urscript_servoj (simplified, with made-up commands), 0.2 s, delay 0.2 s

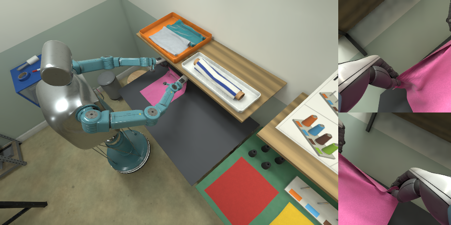R joints 70 24 -81 58 17 -20 75, 729 -134 92, 39 30 -87, 90 4 42, 0, tips 14 51 120, 22 53 124, 4 58 126. L joints 67 14 -70 55 9 -35 64, 735 94 100, 41 -12 -90, -90 6 -42, 0, tips 14 -42 125, 22 -50 126, 4 -46 123. Torso joints 303. Base. Camera 230 -808 1073, 21 47 -86, 79 -60 -13
right: servoj([1.2288, 0.4189, -1.4124, 1.0043, 0.3024, -0.3430, 1.3154])
right: rq_move(255)
right: set_thumb([0.014, 0.051, 0.120])
right: set_index([0.022, 0.053, 0.124])
right: set_middle([0.004, 0.058, 0.126])
left: servoj([1.1731, 0.2436, -1.2145, 0.9667, 0.1610, -0.6099, 1.1254])
left: rq_move(255)
left: set_thumb([0.014, -0.042, 0.125])
left: set_index([0.022, -0.050, 0.126])
left: set_middle([0.004, -0.046, 0.123])
set_torso([0.303])
set_base([0.000, 0.000, 0.0000])

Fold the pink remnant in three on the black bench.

right: servoj([1.1655, 0.5218, -1.3517, 1.2454, 0.2115, -0.4732, 1.3643])
right: set_thumb([0.019, 0.070, 0.109])
right: set_index([0.019, 0.035, 0.116])
right: set_middle([0.005, 0.046, 0.120])
left: servoj([1.1136, 0.3705, -1.2270, 1.2713, 0.1011, -0.7697, 1.2098])
left: set_thumb([0.019, -0.078, 0.107])
left: set_index([0.018, -0.026, 0.113])
left: set_middle([0.005, -0.039, 0.119])
